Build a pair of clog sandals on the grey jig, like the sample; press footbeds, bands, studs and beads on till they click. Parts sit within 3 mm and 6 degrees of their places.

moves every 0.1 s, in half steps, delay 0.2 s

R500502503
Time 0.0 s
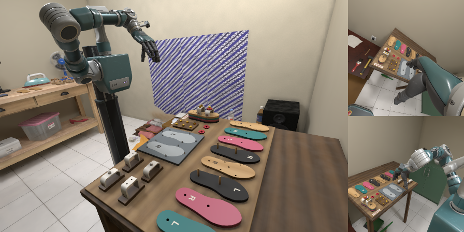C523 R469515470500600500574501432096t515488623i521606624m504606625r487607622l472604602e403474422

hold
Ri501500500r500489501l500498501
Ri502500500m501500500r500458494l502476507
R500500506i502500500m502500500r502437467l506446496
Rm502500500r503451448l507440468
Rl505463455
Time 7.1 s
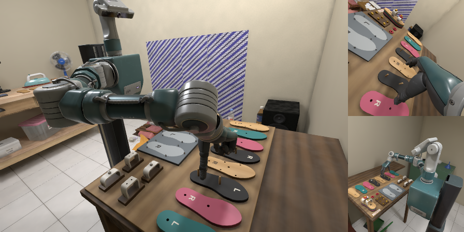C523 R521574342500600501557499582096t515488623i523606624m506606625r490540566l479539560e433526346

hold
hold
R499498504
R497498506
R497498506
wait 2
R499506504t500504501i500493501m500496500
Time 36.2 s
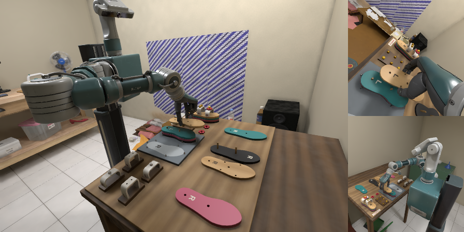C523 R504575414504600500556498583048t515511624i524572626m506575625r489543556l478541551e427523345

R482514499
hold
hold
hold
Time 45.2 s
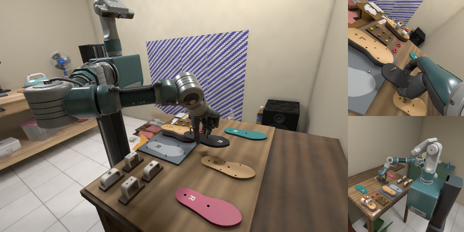C523 R513576382502600499557499582049t515511624i524574625m506576625r490540558l478541552e422525344

R380516533i499492498r500501499e385498503
R398526528500500500500e404496509
R419532523
R447536516r500502499l500501500
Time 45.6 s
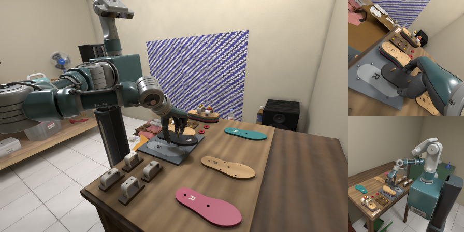C523 R491578387503600499557499582049t515511624i524573625m506576625r490542557l478541551e404526344

R472532510
R489518506
R496506502
hold
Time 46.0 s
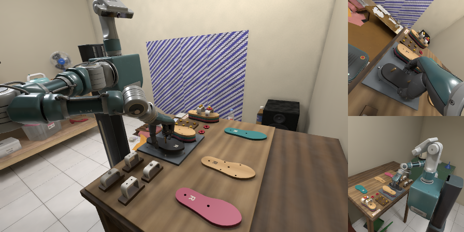C523 R482585390503600499557499582049t515511624i524573625m506576625r490543556l478542551e392526346

hold
R499500504
R497502506499500499500
R496506504
R497510503
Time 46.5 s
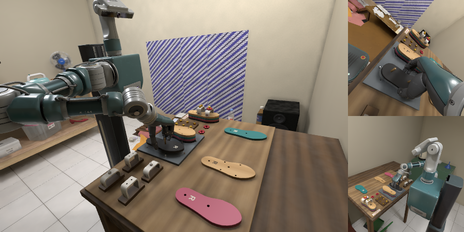C523 R481586390503600499557499582049t515511624i524573625m506576625r490544556l478542551e392526346

R500514503
R500514503
hold
hold
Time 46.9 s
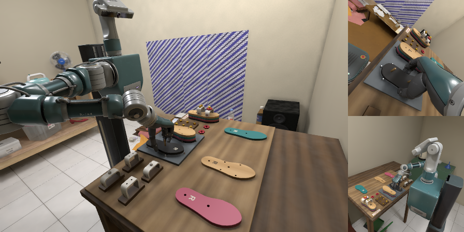C523 R481588390504600499557499582049t515511624i524573625m506576625r490544556l478542551e392527346

Rt502520498
hold
R500500503t501515499i499494499m500492498
Rt500505500i500498500m500497500
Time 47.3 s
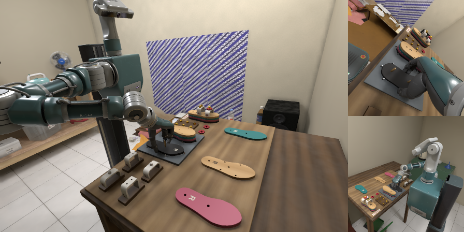C523 R481589390504600499557499582049t515511624i524573625m506576625r490544556l478542551e392527346

R500502503t499499500i500501500m500501500
Rt499499500i500501500m500501500
R499498501
R499484501t500500499i500502500m500501500
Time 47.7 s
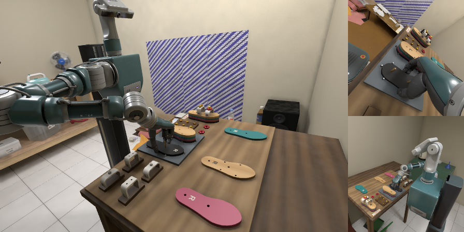C523 R481589390504600499557499582052t515509625i524574625m506577626r490544556l478542551e392527346

R501466499t500496500i500505500m500504500
R510452477t500495500i500511500m500509500r500498504l501498503
R521448451t500498500r500499503l500499503
R535456421500500503500t500502500m500504500r500498506l501498505
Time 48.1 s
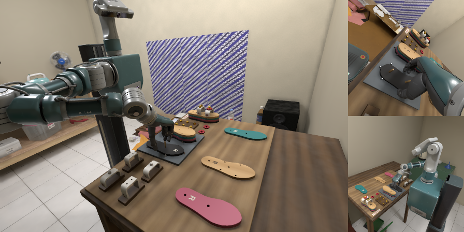C523 R482585389504600499556499583058t515506624i524578625m507580626r490543556l478542551e391526346

R544468399r500499504l500499503
R550480388501500501500t500502500r500500504
R549490385501500501500r500500502l500500502
R549496385r500500502e562498492
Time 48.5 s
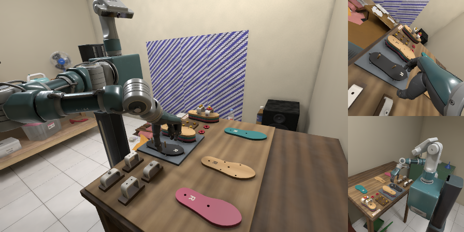C523 R491576368503600500556499583064t515507624i524586625m507586626r490541562l478540556e397526344

R549502385r500500502e572498493
R549510385499500501500r500500502l500500502e582504497
R548516389500500503500r500499501e591512502
R542522402r500499501e589512507
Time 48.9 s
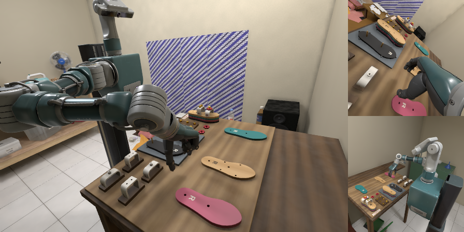C523 R500576347502600500556499583064t515507624i524586625m507586626r490541565l478540558e407525343

R535528421l501499501e583514511
R521528448e563510509
R512526473
R502516489
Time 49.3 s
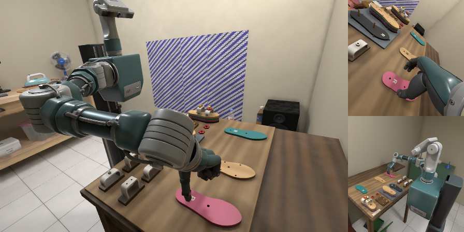C523 R509582327501600501556498583064t515507624i524586625m507586626r490540566l479539560e428528345

hold
R499498501500500500500
hold
hold
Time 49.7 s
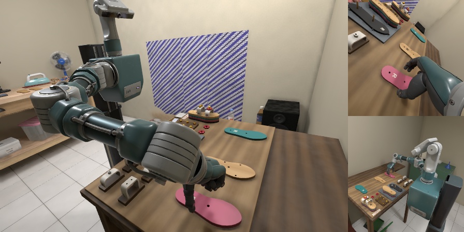C523 R509584325501600501556499583064t515507624i524586625m507586626r490540566l479539560e430529345

hold
hold
R499498504
hold
R499498504
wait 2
R503514503
R506528503
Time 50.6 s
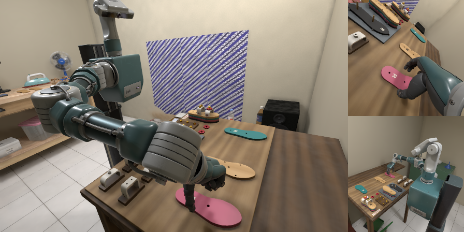C523 R509584325501600501556499583064t515507624i524586625m507586626r490540566l479539560e430529345

R506532503
R501524501
R497518503
R496518504t500503500i500497500m500497500
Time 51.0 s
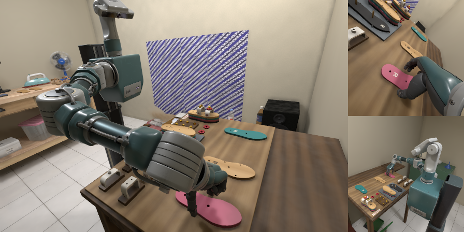C523 R510589325501600501556499583064t515507624i524586625m507586626r490540566l479539560e432531346

R499512504t500509500i500492500m500491500
R497510503t500513500i500488500m500488500
Ri500489500m500487500
R499512501t500512500i500495500m500494499
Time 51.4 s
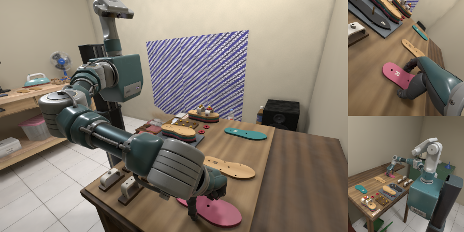C523 R510591325501600501556499583061t515507624i524582625m507585626r490540566l479539560e432532346

Rt500501500i500499500m500499499
Rt500507500i500497500m499496499r500500499l500501499
Rt501514499i499494499m499493499r500500497l500500497
R497508503t501520498i499492498m499492498l501500497
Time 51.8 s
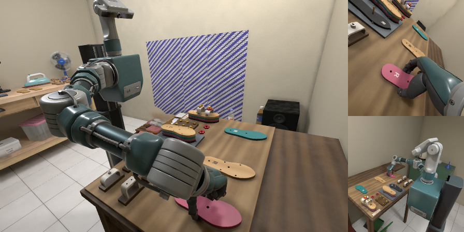C523 R510591325501600500556499583051t515510624i524574626m507577625r490540566l479539560e433532346

R497498503t501519498m500493498r500500497l501500497
R496482507t500520498i499491499m500492498r500500497l501501497
R488462525t500520497
R479448546r500500497l500500498
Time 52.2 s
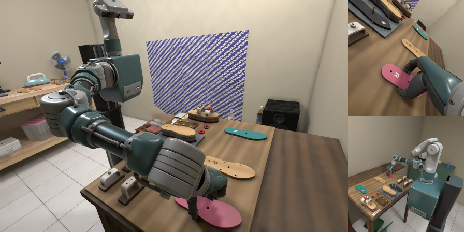C523 R510591324500600500556500583048t515511624i524573625m506575625r490540563l479539557e432532346

R465450576499502499500i499491498m500491498l500500498e420474486
R457456599t501519498r500500497l500500498
R451464615500500497500
R449470619
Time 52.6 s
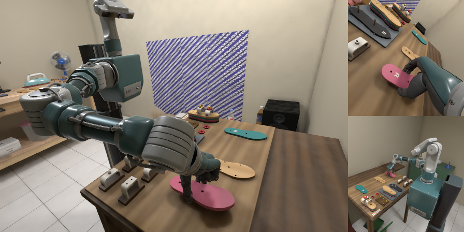C523 R507583333501600500557499583048t514512624i524573626m506576626r491540559l479540554e422528344

R449474622499500499500r499501499l500501499
R448478624499500499500
R448484624
R448490621r500501499l500501499
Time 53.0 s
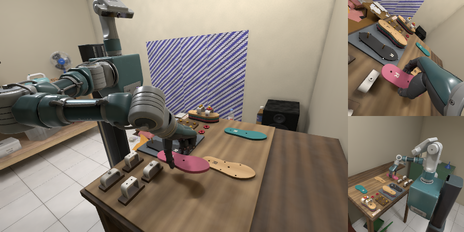C523 R495577360502600499557500582048t514511624i523573625m507575626r490541557l479540552e400526344

R455498608
R462506591501500499500
R473514565t502520498r500502499
R482518540
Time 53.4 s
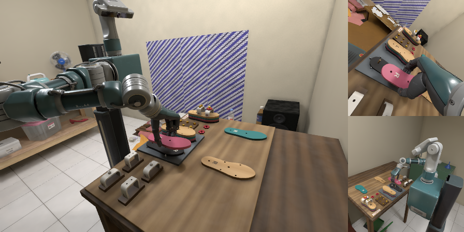C523 R486575380503600499557499582048t514511624i523573625m507575626r490541556l478541551e394525345

R491514519
hold
hold
R500498503
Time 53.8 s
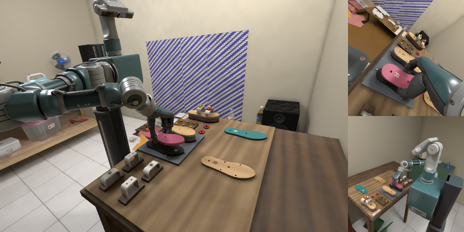C523 R482578390503600499557499582048t515511625i523573625m507576626r490543556l478542551e391526346

hold
hold
R501498501
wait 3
R494502503499502499500
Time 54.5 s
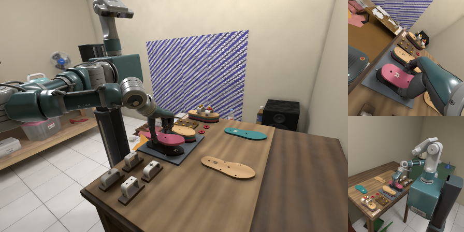C523 R482578390503600500557499582048t515511625i523573625m507576626r490543556l478542551e392526346

R490504505500506497500
R490506505
R496504504
R500506503
R501506501
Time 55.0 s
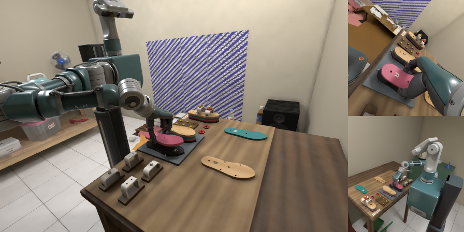C523 R481579390504600500559498581048t515511625i523573625m507576626r490543556l478542551e389526346

R499510501
R499512501
hold
R500502503
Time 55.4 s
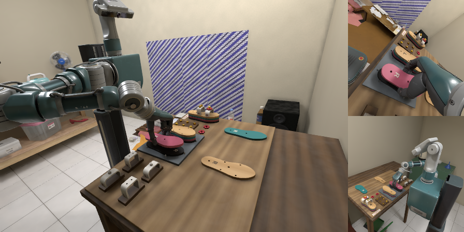C523 R481580390504600500559498581048t515511625i523573625m507576626r490543556l478542551e390526346

hold
hold
R500512503t502530494i499486497m499486496r500500501l500500501
R500522503t504543487i498479494m499480493
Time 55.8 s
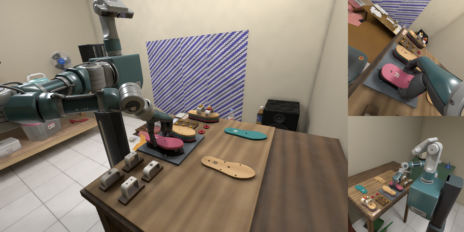C523 R481582390504600500559498581048t515512625i524573625m507576626r490543556l478542551e390526346

R499524501t504544487m499479493
R497518503t503535492i498482496m499483495e501496499
R499510504t501512499i500494499m500494499
R500504503t500499500i500501500m500501500
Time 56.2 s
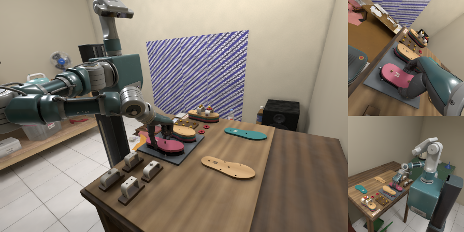C523 R481586390504600500559498581047t515513624i524573625m506576626r490543557l478542552e390527346

Rt500498500i500501500m500501500
R500498503t500502500i500498500m500498500
R500484503t500502500i500498500m500498500
R504466504t500499500i500502500m500502500
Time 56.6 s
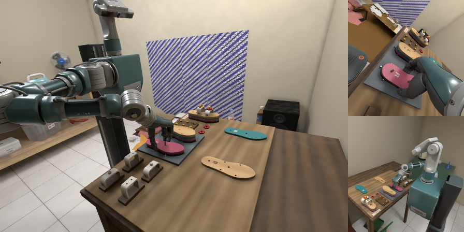C523 R481587390504600500559498581051t515510625i524575626m506577626r490543557l478542552e390526346

R527452509t500493500i500513500m500511499r500499502l500500501
R559448516501500501500i500514499m500512498
R591456522t500497499i500508499m500507499r500497504l501497504
R614468527t500502500i500501500m500501500r500497504l500499503
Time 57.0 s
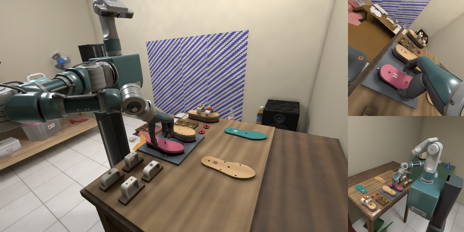C523 R483581390504600500559498581057t515508625i524579626m507580626r490543557l478542552e392526346

R626482529t500503500m500498501r500497504l501498504e636492498
R627490531500498500500t500503500r500500502e633492509
R627498531500498500500r500500502l501499503e631498520
R627504531501498501500e627506531
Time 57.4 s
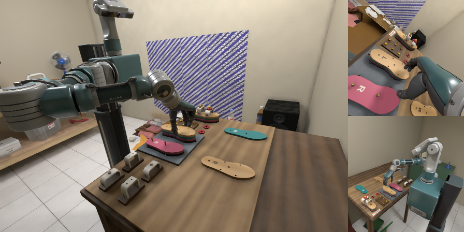C523 R505574395503600500559498581066t515506624i524587625m507587625r490539562l478540556e416525343

R626510529r500500502e623510541
R627514528l500500501e618510549
R624518528500500500500r500501501
R620522527r500501501
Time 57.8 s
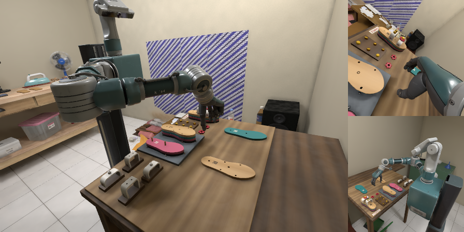C523 R532575400501600501557499582063t515508624i524586626m507586626r490539564l479539559e443525349

R607526523500498500500
R588530519
R560530515
R534528507
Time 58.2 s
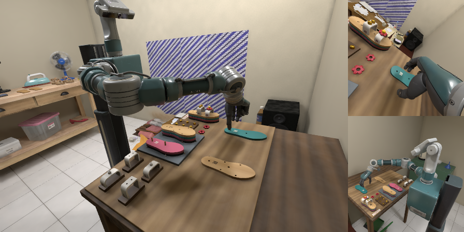C523 R557579405500600501557499582063t515508624i524586626m507586626r490540566l479539559e466528363

R514518502
hold
hold
hold
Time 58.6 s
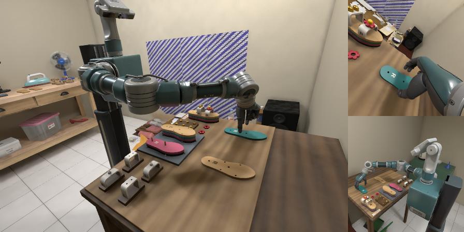C523 R566584407501600501556499583063t515508624i524586626m507586626r490540566l479539559e474532371

hold
R500514503
R499530504e505512507
R499534504
R499524501
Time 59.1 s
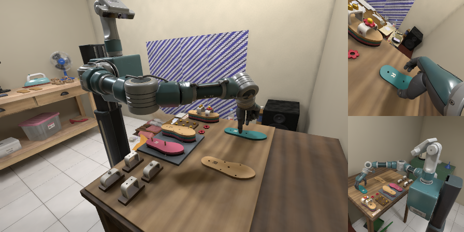C523 R566586407501600501557499582063t515508624i524586626m507586626r490540566l479539559e474533371

R499520501
R497518503t500503500i500498500m500497500
R499512504t500509500i500492500m500491500
R497512503t500513500i500489500m500488500
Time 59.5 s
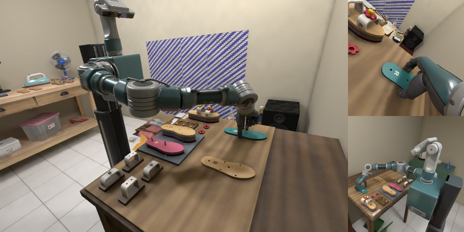C523 R566591407501600501557499582063t515508624i524586626m507586626r490540566l479539559e474535372

Ri500489500m500489500
Ri500495500m500494500
Rt501501500i500499500m500498499
Rt501508499i499497499m499496498r500500499l500501499
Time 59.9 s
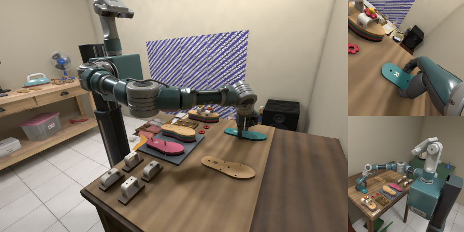C523 R566591407501600500557499582052t514510624i524576626m507577626r490540566l479539559e474535372

Rt501515499i499494499m499493498r500500497l501500498
R499510501t502520498i499492499m500492498l501500497
R499498501r500500497l501500497
R494482503t501521498i499492499m500492499r500500497
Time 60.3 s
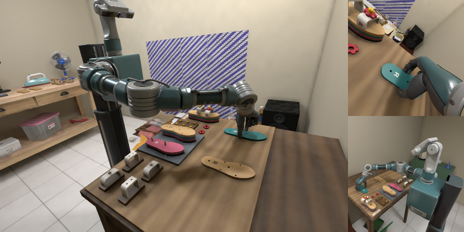C523 R566591407501600500557499582050t514509624i524574625m506575625r491540564l479539558e475535372

R477462498i499491498m499491498l500500498
R453444492r499500497l500500498
R419446485499500499500e432466435
R393454480r500501497l500501498e411468426
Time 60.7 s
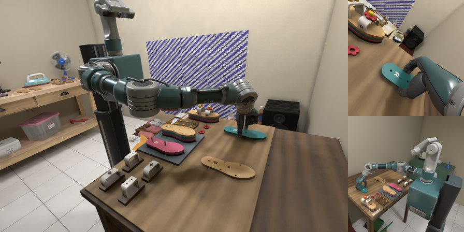C523 R565588407501600501556499583048t515511624i523574626m506576626r491540561l479539555e473534370

R376464478e398476427
R372470477500500500500e389484435
R369478477499500499500r499501499l500501499e383484444
R367482475e379486454
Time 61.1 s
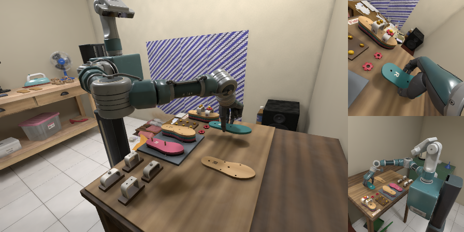C523 R541578402502600500557499582048t515511624i523574625m506576626r490541558l479540553e449526352

R367486475
R369488474t500519498r500501499l500501499
R367496475499498501500
R370500475497498500500
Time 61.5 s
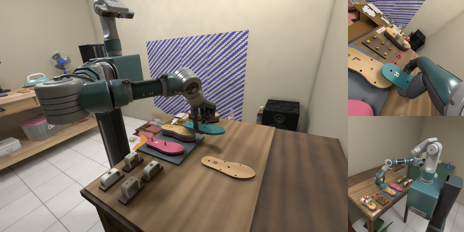C523 R514575397503600500557499582048t515511624i523574625m506576626r490541557l478541552e423524344

R383506479
R403510481
R432518488
R459520492
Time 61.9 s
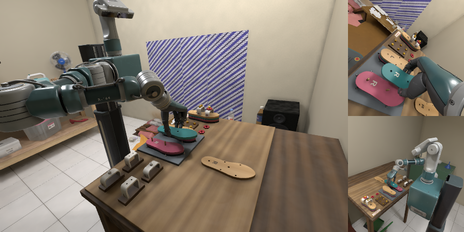C523 R491575392504600499556499583048t514511624i523574625m506576626r490542556l478542551e402525344

R480514498
hold
hold
hold
